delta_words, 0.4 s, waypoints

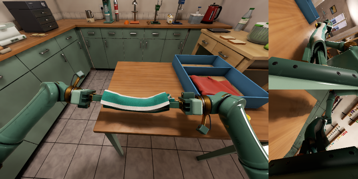R 106 295 207, -96 21 17, -27 -67 -69, 16. L -101 292 228, 98 20 -1, 13 -68 -72, 14. Base. Head 3 46. Camera 396, 0 72 70, 100 0 0

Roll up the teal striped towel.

R right 1 down 23 away 5 tipnear 5 cw 1 tipright 5 close 6 L down 22 away 4 tipnear 4 ccw 1 tipleft 5 close 6 B500500500
